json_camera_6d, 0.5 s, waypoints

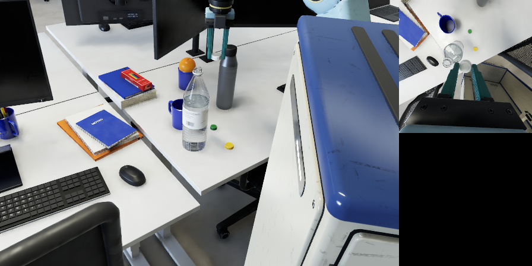R 52 -241 1074, -5 79 62, 100 4 3, 31. Camera 824, 5 -79 -62
{"arm": {"position": [0.052, -0.241, 1.074], "rotation": [-0.002, -0.617, 0.787, 0.999, 0.037, 0.031], "gripper": 0.031}}

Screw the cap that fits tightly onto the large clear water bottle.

{"arm": {"position": [0.002, -0.210, 1.051], "rotation": [-0.154, -0.615, 0.773, 0.987, -0.056, 0.153], "gripper": 0.001}}
